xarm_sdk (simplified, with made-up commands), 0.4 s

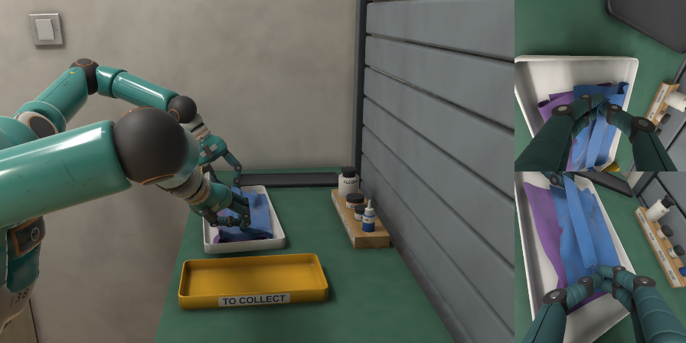R 529 167 44, 53 51 -68, 85 -28 45, 0, tips 0 -5 143, 12 6 145, -12 5 145. L 525 376 47, 50 -14 -86, 87 6 50, 0, tips 0 6 146, 12 -2 147, -12 -5 147. Base. Camera 497 -819 477, 7 95 -31, 100 -8 -3
right.set_servo_cartesian([528.7, 167.2, 43.8, 146.5, -35.4, 93.0])
right.set_gripper_position(0)
right.move_thumb(0.0, -4.9, 143.0)
right.move_index(11.5, 6.2, 145.2)
right.move_middle(-11.5, 5.0, 145.0)
left.set_servo_cartesian([524.8, 376.2, 46.8, 149.8, 8.3, 88.8])
left.set_gripper_position(0)
left.move_thumb(0.0, 6.1, 145.8)
left.move_index(11.5, -2.5, 147.4)
left.move_middle(-11.5, -5.1, 147.1)
base.move(0.0, 0.0, 0.0)

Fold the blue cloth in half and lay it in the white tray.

right.set_servo_cartesian([509.9, 168.3, 40.9, 144.7, -35.3, 92.4])
right.move_thumb(0.0, -9.9, 143.1)
right.move_index(11.5, 10.2, 145.2)
right.move_middle(-11.5, 10.0, 145.0)
left.set_servo_cartesian([506.4, 376.5, 42.2, 148.0, 8.1, 88.4])
left.move_thumb(0.0, 8.0, 143.8)
left.move_index(11.5, -6.5, 145.4)
left.move_middle(-11.5, -8.1, 145.1)
base.move(0.1, 0.1, 0.0)
